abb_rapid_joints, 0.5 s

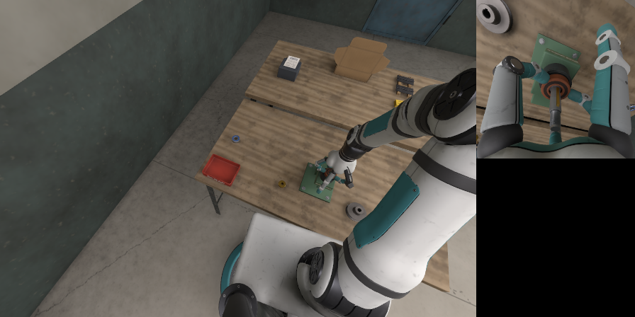R joints 5 25 127 0 28 -58, 468 -35 175, 0 0 -100, 60 80 0, 40, tips 0 -29 132, 94 -30 144, 17 23 132, -16 22 132, -91 -30 145. Torso joints 754. Camera 6 209 924, 47 16 -87, 33 -94 0
MoveAbsJ [5.0,24.6,127.4,-0.1,27.7,-57.8], vmax, fine, tool0;
g_MoveTo 40.4;
Set_thumb [0.0,-28.7,132.4];
Set_index [93.6,-30.4,143.7];
Set_middle [16.7,23.0,132.2];
Set_ring [-16.3,22.2,132.2];
Set_little [-90.5,-29.7,144.9];
Set_torso [754.5];

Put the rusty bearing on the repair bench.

MoveAbsJ [5.1,23.6,127.2,0.5,29.3,-11.9], vmax, fine, tool0;
g_MoveTo 25.9;
Set_thumb [0.0,-6.7,115.5];
Set_index [90.6,-29.7,144.6];
Set_middle [2.9,4.3,117.4];
Set_ring [-3.3,4.6,117.4];
Set_little [-89.6,-28.7,144.7];
